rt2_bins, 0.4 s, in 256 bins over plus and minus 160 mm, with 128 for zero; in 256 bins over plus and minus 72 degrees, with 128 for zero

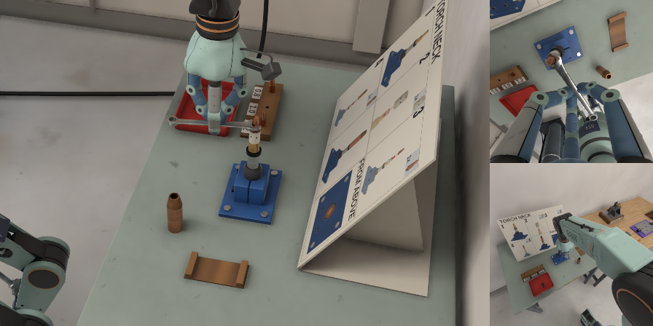R 481 -116 155, 0 -7 -100, -87 -49 3, 3, tips 0 -5 146, 15 10 147, -5 3 145. Camera 526 -1017 907, 0 73 -68, 100 3 4

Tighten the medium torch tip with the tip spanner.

0 128 131 128 128 128 122 213 128 128 128 128 128 128 128 128 128
